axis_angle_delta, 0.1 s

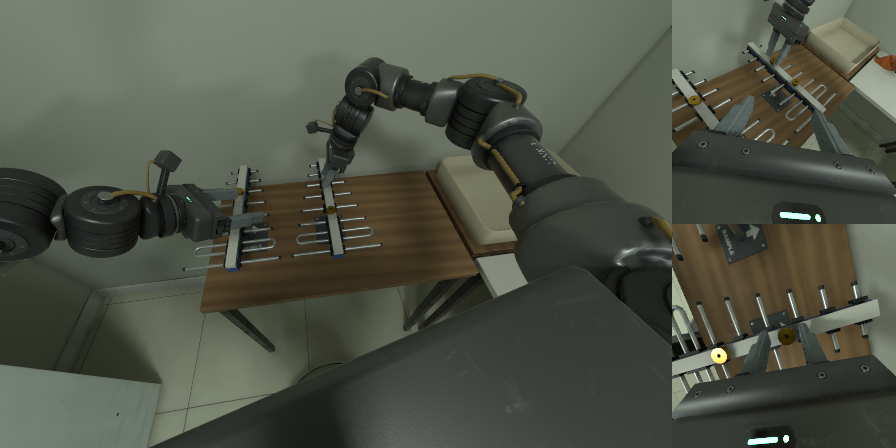R 644 -189 193, 11 34 -93, 95 -30 0, 40. L 488 35 321, 37 -76 -53, -90 -44 0, 80. Base. Head -21 53. Camera 120 -26 683, 57 -21 -80, -35 -94 0

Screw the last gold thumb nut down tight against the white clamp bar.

right position: 0.0 -0.1 -0.1; rotation: -0.86 0.23 0.46 9.9
left position: 0.0 0.0 0.0; rotation: 0.25 -0.58 0.78 0.1
